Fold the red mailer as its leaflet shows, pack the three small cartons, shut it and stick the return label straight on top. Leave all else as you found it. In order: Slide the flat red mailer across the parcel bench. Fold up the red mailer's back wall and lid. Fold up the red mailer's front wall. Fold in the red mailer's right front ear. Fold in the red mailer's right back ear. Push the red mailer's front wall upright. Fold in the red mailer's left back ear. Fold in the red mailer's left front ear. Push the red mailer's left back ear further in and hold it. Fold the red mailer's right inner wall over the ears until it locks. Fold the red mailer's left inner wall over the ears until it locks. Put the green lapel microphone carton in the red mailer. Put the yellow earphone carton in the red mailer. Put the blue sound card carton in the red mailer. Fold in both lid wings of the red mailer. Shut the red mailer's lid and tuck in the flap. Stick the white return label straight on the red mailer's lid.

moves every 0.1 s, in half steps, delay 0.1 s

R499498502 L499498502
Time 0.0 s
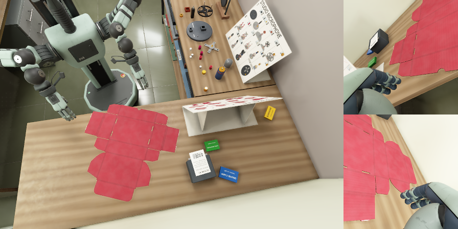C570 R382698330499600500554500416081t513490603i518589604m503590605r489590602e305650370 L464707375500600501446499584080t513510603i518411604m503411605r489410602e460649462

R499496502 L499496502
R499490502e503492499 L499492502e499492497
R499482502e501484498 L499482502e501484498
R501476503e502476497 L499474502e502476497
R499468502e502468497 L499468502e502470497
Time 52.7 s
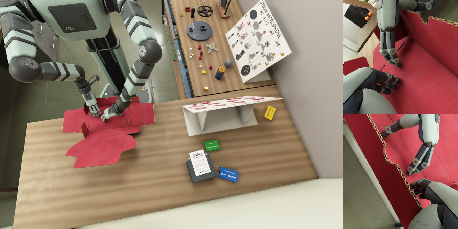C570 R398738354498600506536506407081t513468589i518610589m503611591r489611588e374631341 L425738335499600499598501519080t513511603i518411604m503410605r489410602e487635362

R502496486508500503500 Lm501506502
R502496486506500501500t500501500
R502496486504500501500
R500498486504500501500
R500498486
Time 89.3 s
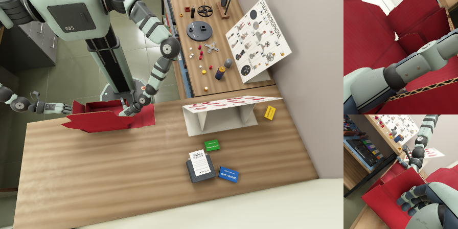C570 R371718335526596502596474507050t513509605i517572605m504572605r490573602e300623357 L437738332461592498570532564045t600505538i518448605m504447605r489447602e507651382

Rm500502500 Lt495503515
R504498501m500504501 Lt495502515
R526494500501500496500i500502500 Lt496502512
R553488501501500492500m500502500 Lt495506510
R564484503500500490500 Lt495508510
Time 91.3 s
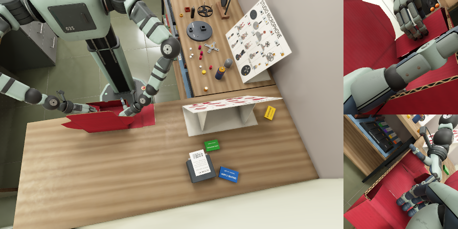C570 R393726336500600500600500507053t512507605i518572605m503574605r490573602e325623341 L437738332461592497570532564043t600504537i518448605m504447605r489447602e507651382

R490518498i500499500 Lt495505512
Lt496503511
R498502500m500498500 Lt497502508
Lt497501510
Rt500501500m500499500r500499500 Lt497501512
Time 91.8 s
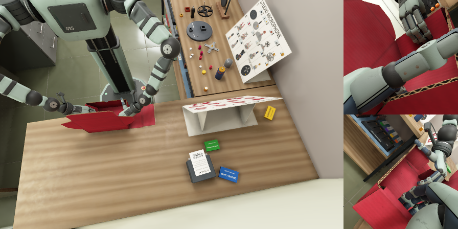C570 R391729336500600500600500507053t512507605i518572605m504573606r490573602e325626342 L437738332461592497570532564044t600504538i518448605m504447605r489447602e507651382

R498502500t500505500m500500499r500495500 Lt496501513
R498504500 Lt497501511
R496506499500500502500t500505500r500499500 Lt497504507
R496506499499500504500t500504500r500501500 Lt496507507
R496506501t500504500 Lt496507506
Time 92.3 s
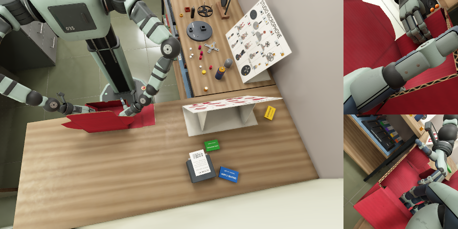C570 R391730335500600500600500508048t513512605i518572605m504573605r490570602e325626341 L437738332460592498570532564041t601501539i518448605m504447605r489447602e507651382

R498506502t500504500 Lt496505507
R498506502500500502500 Lt496505508
R498504500499500504500t500503500 Lt495506511
R498502500t500503500 Lt494506513r500501500
R498502500t500503500
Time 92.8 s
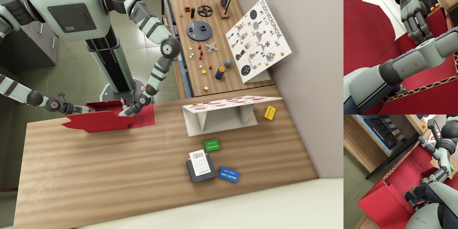C570 R390731335498600500600502507044t513516605i518572605m504573605r490571602e326626341 L437738332461592497570532564044t600504537i518448605m504447605r490447602e507651382

R496504501t500503500 Lt495506512
Rt500503500 Lt495506512
R498504500499500504500t500503500 Lt495505511r500499500
R498504500t500503500 Lt497502508
Rt500503500
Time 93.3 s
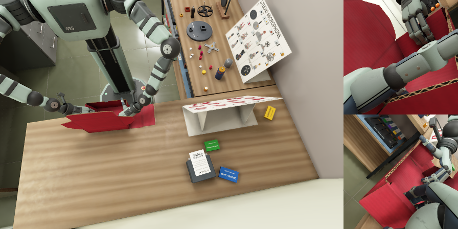C570 R390732335496600499600504507039t513521605i518572605m504573605r490572602e326626341 L437738332461592498570531565045t600505538i518448605m504447605r490448602e507651382

R498502500502500502500t500503500 Lt496503511
Rt500503500 Lt496503513
R500502500 Lt496502513
Rt499502500 Lt497501511
Rt499502500 Lt497502507
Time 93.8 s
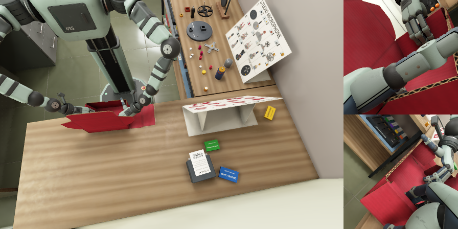C570 R390732335495600500600505508035t513525605i518572605m504573605r490572602e327626341 L437738332460592498570532564043t600503539i518448605m504447605r489447602e507651382

hold
Rt500503500 Lt497504507
Rt500503500 Lt495505512r500501500
Rt500503500 Lt495504513
Rt500503500 Lt496503512
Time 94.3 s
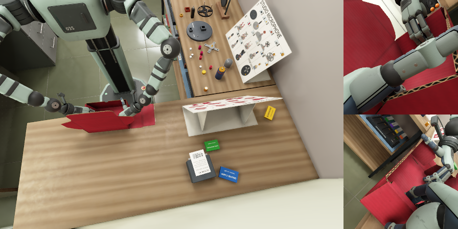C570 R390732335495600500600505508032t513528605i518572605m504573605r490572602e327626341 L437738332461592497570532564043t600503538i518448605m504447605r490447602e507651382

Rt500503500 Lt496503512
Rt500500499 Lt496502512
Rt501509496i500493500m500497500r500498500 Lt497501510
Rt502521491i500486499m500493500r500497500 Lt498500509
Rt504529485i500480497m500490499r500495499 Lt498500510
